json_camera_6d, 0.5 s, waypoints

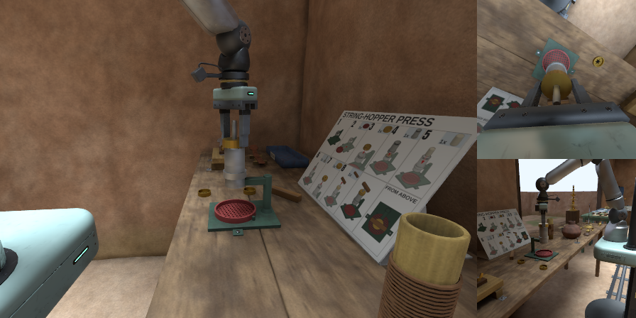R -10 -47 532, 0 97 25, -64 -19 75, 59. Base. Camera 1052, -1 -97 -25
{"arm": {"position": [-0.010, -0.047, 0.532], "rotation": [-0.771, 0.162, -0.616, -0.637, -0.191, 0.747], "gripper": 0.059}, "base": [0.000, 0.000, 0.000]}

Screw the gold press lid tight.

{"arm": {"position": [-0.009, -0.047, 0.531], "rotation": [-0.908, -0.103, 0.406, 0.418, -0.225, 0.880], "gripper": 0.049}, "base": [0.000, 0.000, 0.000]}
